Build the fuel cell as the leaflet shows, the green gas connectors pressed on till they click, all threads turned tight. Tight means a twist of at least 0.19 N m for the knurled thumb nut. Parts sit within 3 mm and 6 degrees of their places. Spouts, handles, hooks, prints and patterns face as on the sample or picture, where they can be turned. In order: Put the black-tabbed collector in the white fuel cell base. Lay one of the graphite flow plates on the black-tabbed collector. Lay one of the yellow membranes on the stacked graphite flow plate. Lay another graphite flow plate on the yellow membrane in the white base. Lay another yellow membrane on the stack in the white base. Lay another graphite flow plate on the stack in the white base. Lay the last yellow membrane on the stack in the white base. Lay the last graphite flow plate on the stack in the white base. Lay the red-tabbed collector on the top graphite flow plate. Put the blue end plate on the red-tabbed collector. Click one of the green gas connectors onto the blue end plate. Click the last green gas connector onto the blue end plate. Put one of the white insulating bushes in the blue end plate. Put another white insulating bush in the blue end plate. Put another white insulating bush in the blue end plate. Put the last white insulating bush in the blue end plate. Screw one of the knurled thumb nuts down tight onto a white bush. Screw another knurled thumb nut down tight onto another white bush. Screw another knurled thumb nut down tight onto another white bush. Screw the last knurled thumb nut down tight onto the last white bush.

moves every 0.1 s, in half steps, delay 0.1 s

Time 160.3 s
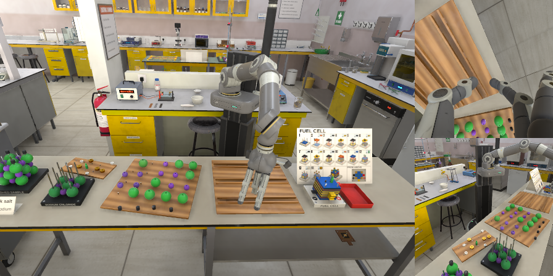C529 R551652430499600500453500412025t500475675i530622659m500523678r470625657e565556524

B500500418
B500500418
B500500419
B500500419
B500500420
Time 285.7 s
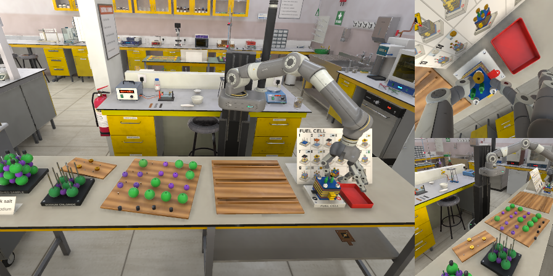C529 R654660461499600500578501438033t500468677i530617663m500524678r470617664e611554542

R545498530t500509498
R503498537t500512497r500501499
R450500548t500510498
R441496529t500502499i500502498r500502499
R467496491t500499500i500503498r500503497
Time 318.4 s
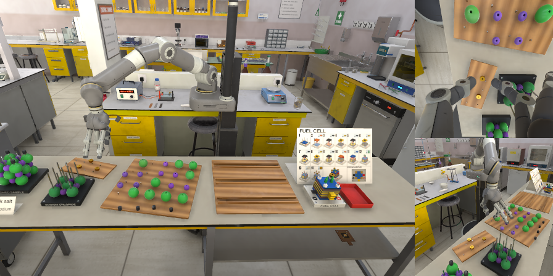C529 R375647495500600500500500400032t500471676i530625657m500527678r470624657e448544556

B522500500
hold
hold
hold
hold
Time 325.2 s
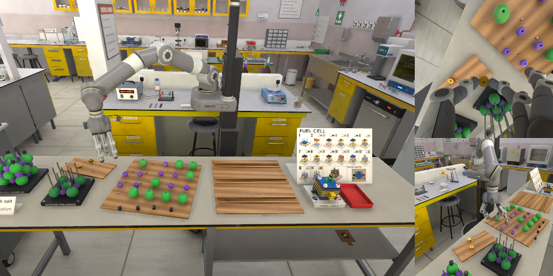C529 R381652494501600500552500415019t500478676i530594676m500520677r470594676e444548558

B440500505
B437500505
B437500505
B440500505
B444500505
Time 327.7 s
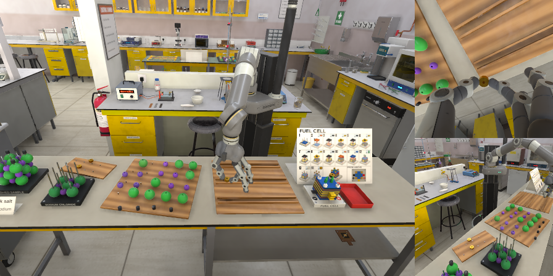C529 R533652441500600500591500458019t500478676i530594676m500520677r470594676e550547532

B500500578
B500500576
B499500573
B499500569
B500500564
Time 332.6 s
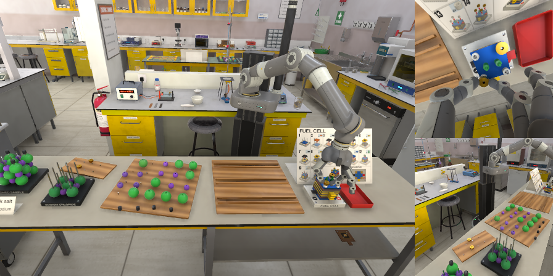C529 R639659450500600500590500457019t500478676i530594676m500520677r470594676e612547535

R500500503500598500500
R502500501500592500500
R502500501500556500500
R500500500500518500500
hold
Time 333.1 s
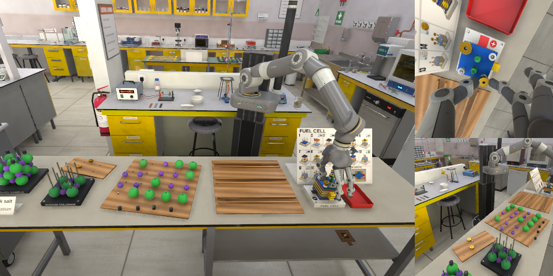C529 R639659450499600500531500405019t500478676i530594676m500520677r470594676e618549537

hold
R502502501498486499500t500504499m500495499
R502504501500470500500t500501500m500499500
R502504501500456500500t500498500m500501500e494500495
R500504500500444500500t500497500m500502500
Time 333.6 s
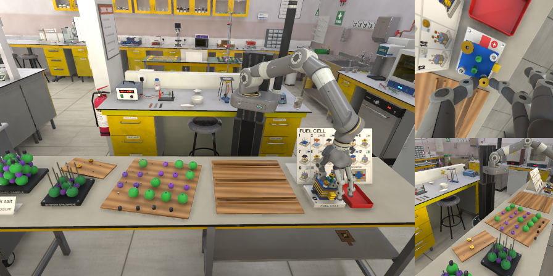C529 R639659450500600500540500408020t500478676i530594676m500521678r470594676e618549537

R500502500500440500500
R500498500500444500500i500502499r500502499
R517498500500464500500i500504498r500504498
R529498504i500511495r500511495
R507500518i500511495r500511495
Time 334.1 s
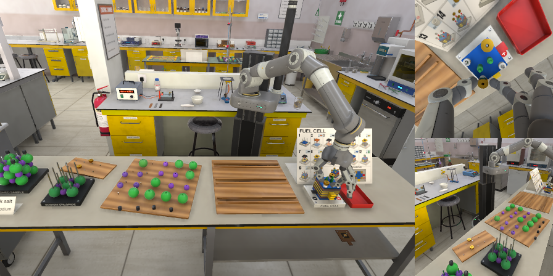C529 R640659450500600500578500438026t500473676i530596675m500522678r470595675e615548536

R475500527
R458498509i500507496m500501500r500507496
R459498485i500511493r500511493
R457502474
R463502473m500490498
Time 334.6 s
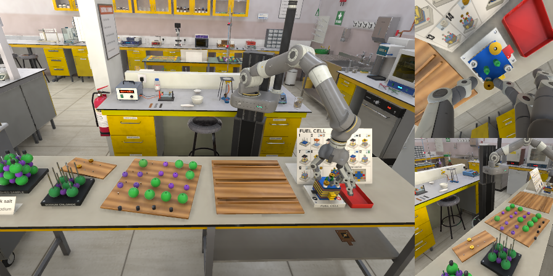C529 R637659452500600499579499439035t500474676i530610668m500532680r470610668e613544537

R502500464m500487497
R548500451i500501499m500490497
R556504472i500504497m500498500r500505497
R532504511i500506495m500502501r500507495e523504509
R521496538t500501500i500506495m500503501
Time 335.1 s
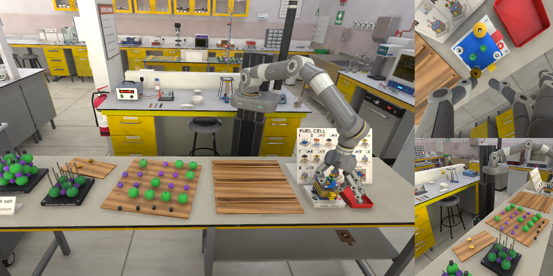C529 R640660442499600500578501438024t500473676i530617663m500520677r470617663e613556531

R529498551
R520500550t500504499r500501499
R489500542t500508498m500501500
R458498516r500502498
R453498490t500502499i500501499r500503497
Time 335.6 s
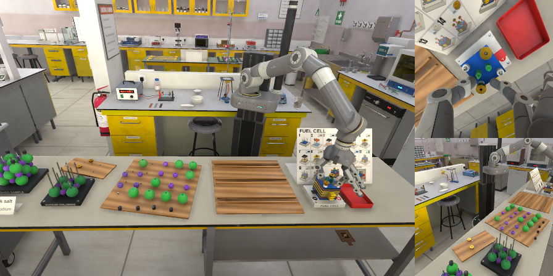C529 R642660453500600499579500438027t500473676i530623659m500523678r470622660e616546538

R459502475
R457504474t500499500i500501499m500492498r500504496
R488500469m500489498
R538498456m500489498
R559502464m500497499r500505496
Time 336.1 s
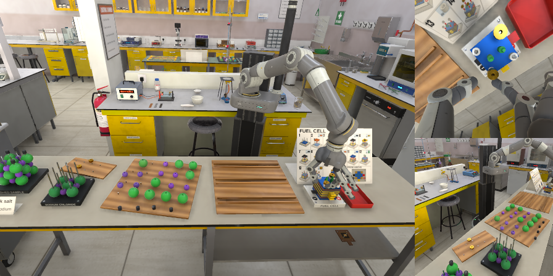C529 R633659447500600500578500438027t500474675i530624658m500525678r470621660e611548534

R540504500i500501499m500501500
R520498530
R527498547r500500499
R525500551t500504500
R498500546t500508499
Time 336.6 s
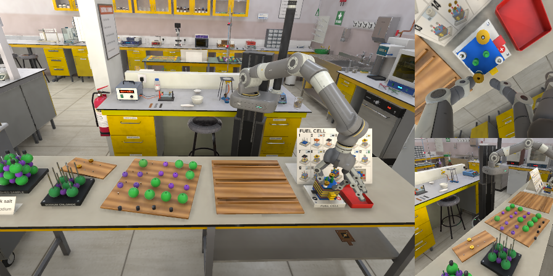C529 R640659447499600500578500438032t500468677i530624657m500523678r470625657e615552534

R467498528t500508498r500501500
R454498498t500503499
R459500478t500500499e485508487
R456504472t500499500e486514485
R476502472m500490498
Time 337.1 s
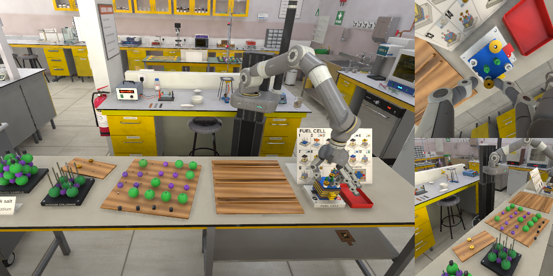C529 R636659451500600499579499438033t500475675i530625657m500532680r470625657e613545537

R521498458m500489498
R558500456m500496499
R548504488m500501500
R522500524m500502500
R523498547
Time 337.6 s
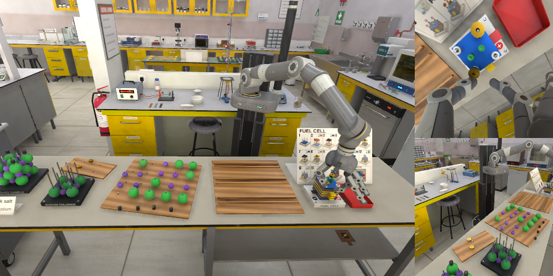C529 R640660442499600500578501438026t500473676i530625657m500523678r470624658e614556532

R529500551
R510500547t500506499
R475498534t500508498
R452498507t500504499
R454498481t500501500
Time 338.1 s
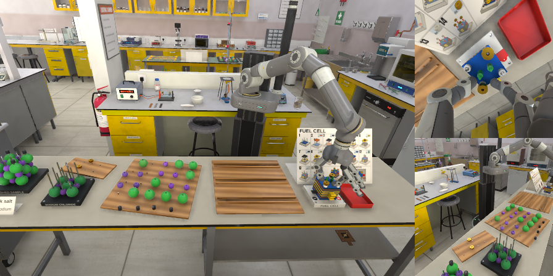C529 R641660453500600499579500438027t500473676i530625657m500524678r470624658e615545538

R459502472t500499500m500495499
R467502473m500490498
R508500466m500489498
R553500452
R555504476m500499500
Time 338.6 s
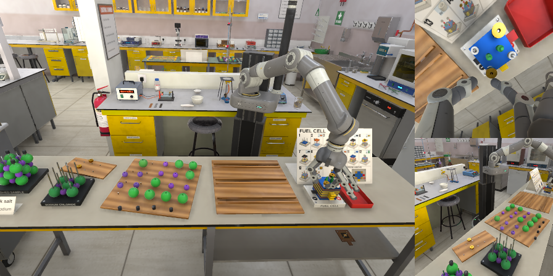C529 R634659446500600500578500438027t500474676i530625657m500524678r470624658e611550533

R529502514m500502500
R519496541t500501500
R528500553t500502500e521462528
R518500550e516456529
R485500541t500508498
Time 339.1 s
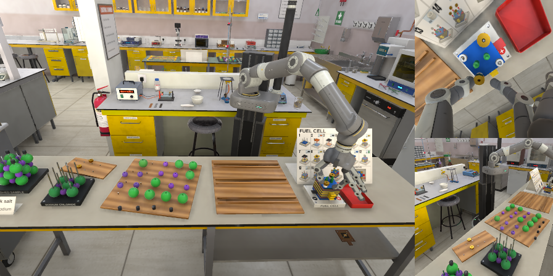C529 R641660448500600500578500438033t500468677i530625657m500524678r470624658e615551535

R457498515t500506499
R454498488t500502500
R459500475t500499500
R460502473t500499500m500491498
R492500467m500489498
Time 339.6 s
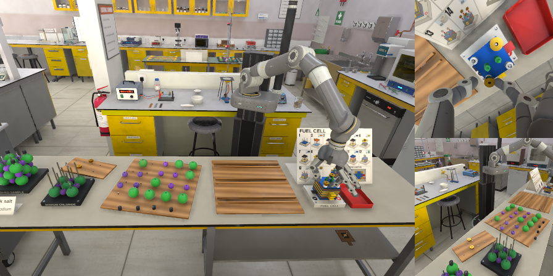C529 R635660451500600499579500438034t500475676i530625657m500532679r470624658e613545536

R542498454m500490498
R558502466m500498500
R536504505m500501500
R509498534
R502498548
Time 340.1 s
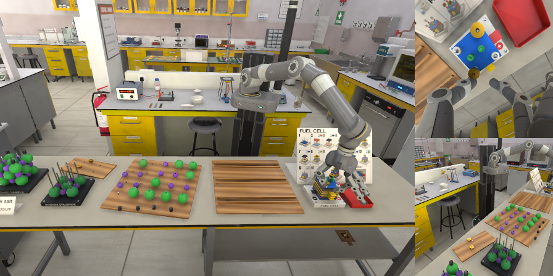C529 R640660443499600500578501438026t500473676i530625657m500522678r470624658e614555532

R501500538
R501500518
Rt500502500
R496498499
hold
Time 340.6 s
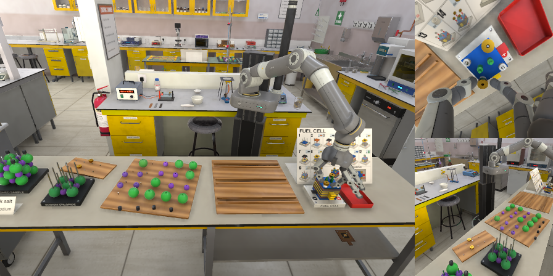C529 R640660450500600500578500438027t500474676i530625657m500523678r470624658e615548536

R507500500
R526500502
R519500511
R490500527t500502499
R463500520t500503499
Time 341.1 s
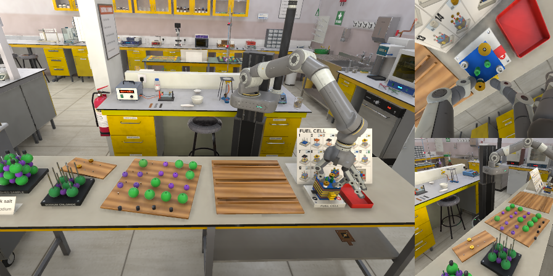C529 R642660451500600500578500438028t500472677i530625657m500523678r470624658e616548536

R456498495t500501499
R461500476m500498500
R457504474m500492499
R480502470m500489498
R526498457m500488497
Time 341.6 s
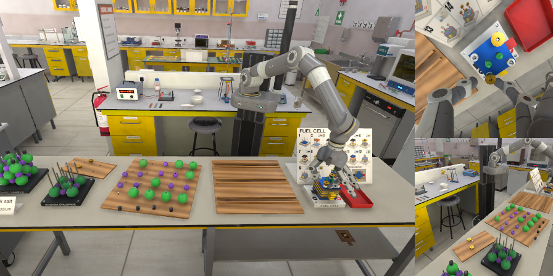C529 R633660450500600500578500438034t500474675i530625657m500532680r470624658e611546535

R558500458m500496499
R546504492m500501500e524530498
R523500527e523484517
R526498546t500502500
R528500550
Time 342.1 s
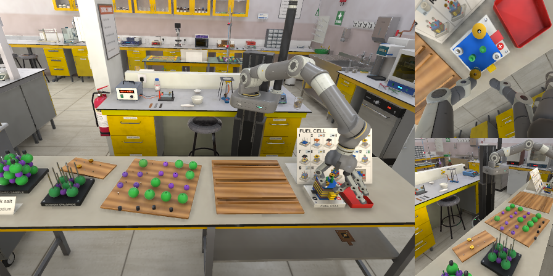C529 R639660444499600500578501438028t500471676i530625657m500523678r470624658e615554533

R506500546t500507499
R470498530t500508498
R453498503t500504499
R457500481t500501500
R457502474t500499500
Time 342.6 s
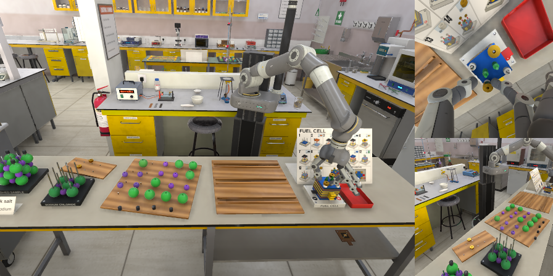C529 R638660453500600499579499438030t500475675i530625657m500528679r470624658e614545538

R469502472m500491498
R510500463m500489498
R554500453m500494499
R553502479m500499500
R526502519m500501500
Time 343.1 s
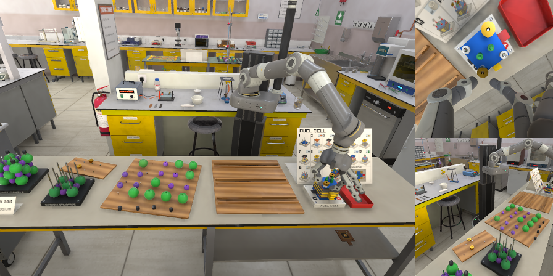C529 R638660443500600500578500438025t500474676i530625657m500522678r470624658e613555532

R521498543m500502500
R529500551t500502500
R514500548t500506499
R483498540
R458498514
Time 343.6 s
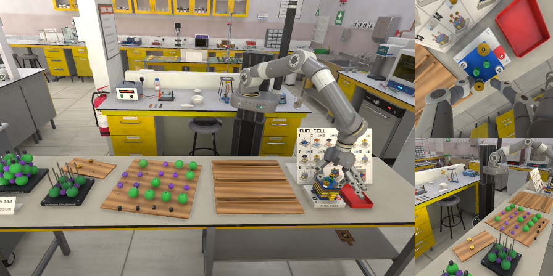C529 R643660451500600500579500438030t500470676i530625657m500524678r470624658e616548536

R455498487t500501500
R457502474
R459502472m500492499
R496500465m500489498e504540481
R546498452m500490498
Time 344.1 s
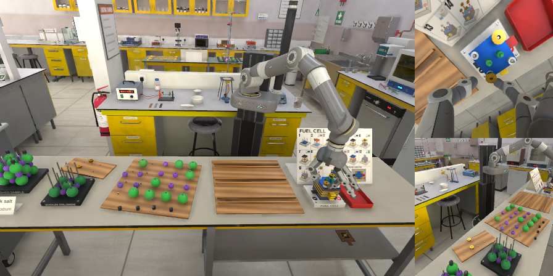C529 R633660449500600500578500438032t500474676i530625657m500529679r470624658e611546535

R559504471m500498500
R534504508m500501500
R520496537
R529498551m500502500
R522500554
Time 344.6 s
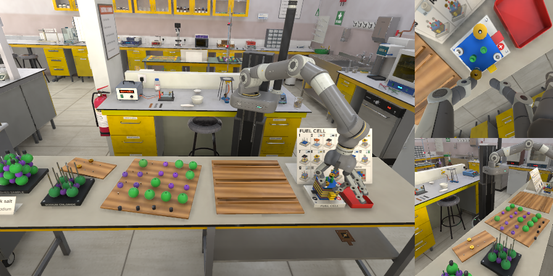C529 R639660444499600499578500438028t500472677i530625657m500523678r470624658e615554533

R496500549t500507498
R463498523t500507498
R453498493t500502499
R459500475
R454502471m500493499
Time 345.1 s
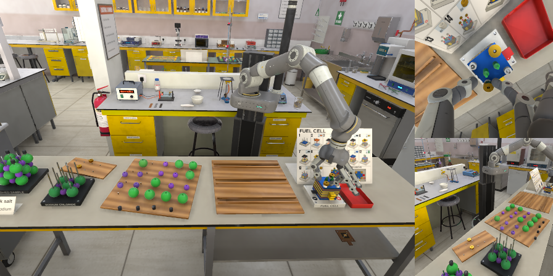C529 R638660453500600499579499438032t500475675i530625657m500530679r470624658e614545537

R484502468m500489498
R530500455m500489498
R559502461m500497499
R544504498m500501500
R520498530
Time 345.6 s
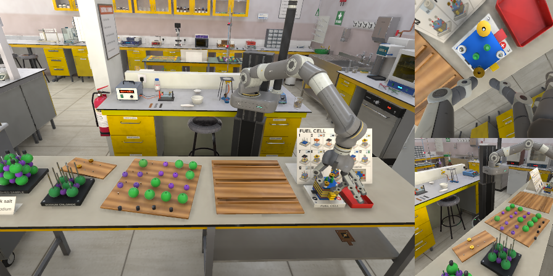C529 R639660443500600500578500438024t500474675i530625657m500522678r470624658e613556531

R524496548t500501500
R528500553
R508500553e509454529
R475498534t500506499e497460520
R454498501
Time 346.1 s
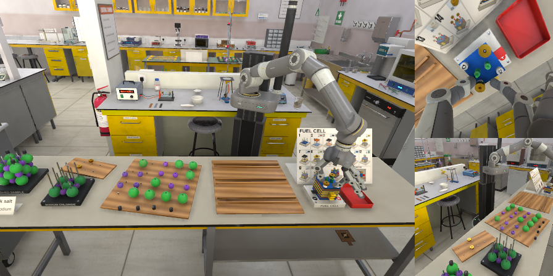C529 R642660452500600500579500438028t500472676i530625657m500523678r470624658e616547537

R455500477t500501500
R454502471
R471502471m500491498
R514500461m500489497
R556500454m500495499
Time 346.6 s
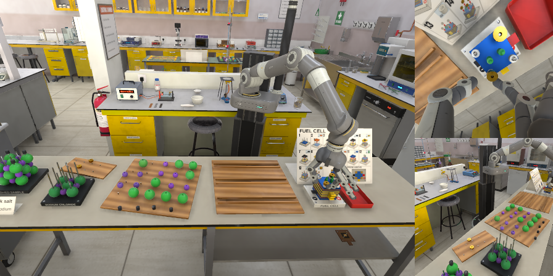C529 R632660448500600500578500438029t500474676i530625657m500527679r470624658e611547535

R552502484m500499500
R522500521m500501501
R504496542
R500500547m500501500
R503500530
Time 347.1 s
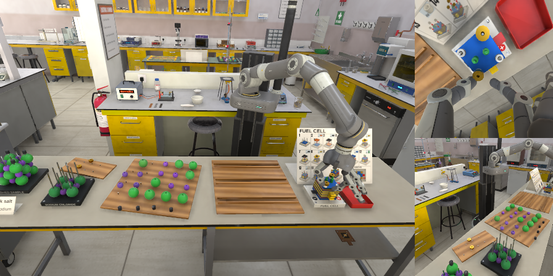C529 R639660446500600500578500438028t500472676i530625657m500523678r470624658e614552533

Rt500503499
R496500499
R496500499
R497500500
hold
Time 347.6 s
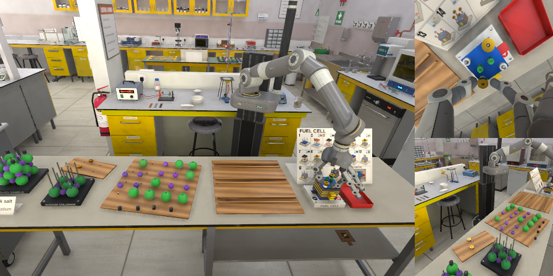C529 R640660450500600500578500438026t500474676i530625657m500524678r470624658e614549536

hold
R498500499t500499500
hold
hold
hold
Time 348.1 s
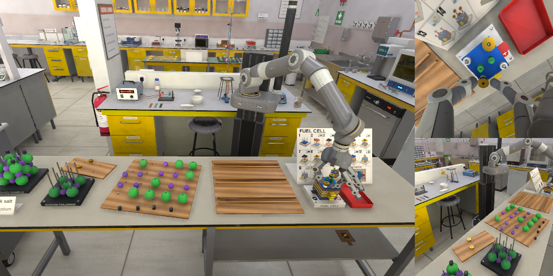C529 R639660450500600500578500438026t500474676i530625657m500524678r470624658e614549535

R516498502
R528498506
R506498519t500501500
R475498527
R458498509
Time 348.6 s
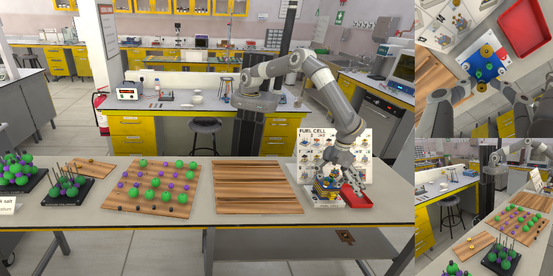C529 R641660452500600500578500438028t500472676i530625657m500524678r470624658e615548537

R459500485
R457502474
R460502470m500490498
R502500464m500487497
R551500451
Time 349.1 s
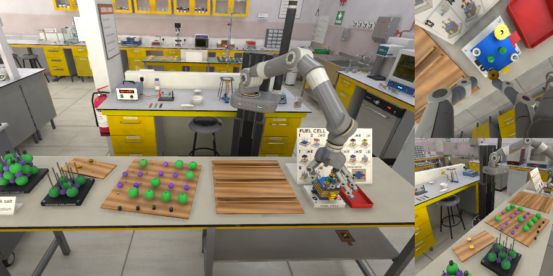C529 R632660448500600500578500438029t500473676i530625657m500526678r470624658e611547535

R557504473m500499500
R530504510m500502501e521502508
R520496537m500503501e521470523
R529498549
R519502551t500504499
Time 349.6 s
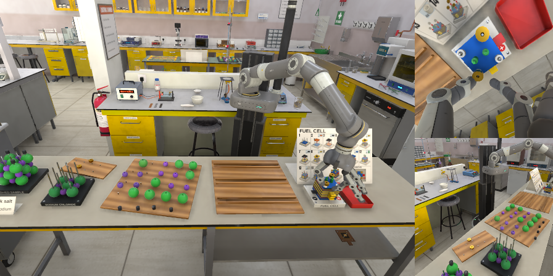C529 R640660446499600500578500438030t500469677i530625657m500523678r470624658e615554533

R491500546
R460498520t500506499
R456498490t500502500
R457500474t500500499
R456502472t500499500m500492498
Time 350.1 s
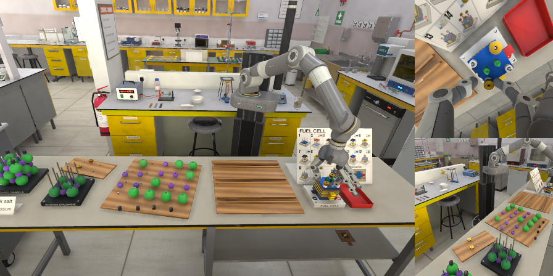C529 R637660452500600499579499438034t500475676i530625657m500532680r470624658e614545537

R487500468m500489497
R539500454m500490497
R559502464m500498499
R540504500m500501501
R517498530
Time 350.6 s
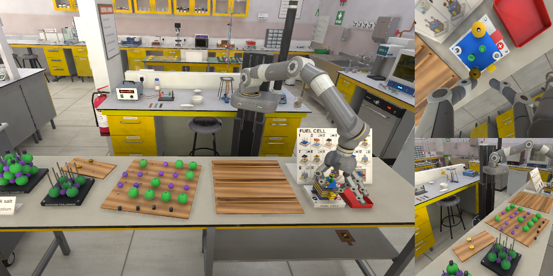C529 R640661442499600500578501438026t500472676i530625657m500522677r470624658e613556531

R526496546
R525500551t500503499
R502500548501500498500
R470498530t500508498
R454498498t500503500e487488500
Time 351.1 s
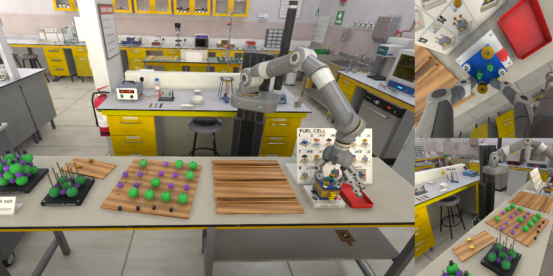C529 R641661453500600500579500438027t500473676i530625657m500524678r470624658e615547537

R457500478t500500501
R456504472t500499500
R475502469t500499500m500489497
R521498458m500488497
R556500457m500496499
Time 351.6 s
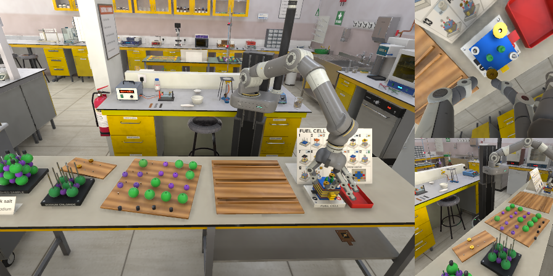C529 R633660447500600500578500438027t500474676i530625657m500524678r470624658e611548534

R548504488m500501500
R518500523
R502496544
R498498546500494497500
R499498524500462500500t500502500
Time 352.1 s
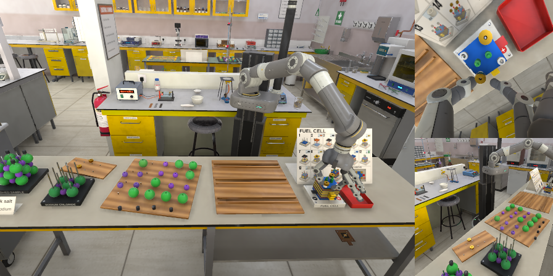C529 R639660448500600500579500439028t500472676i530625657m500524678r470624658e614552534

R497498508500432500500t500502500
R493500500500422500500
R496500499500420500500
R499500502502420501500
R500498500500428500500e489500494
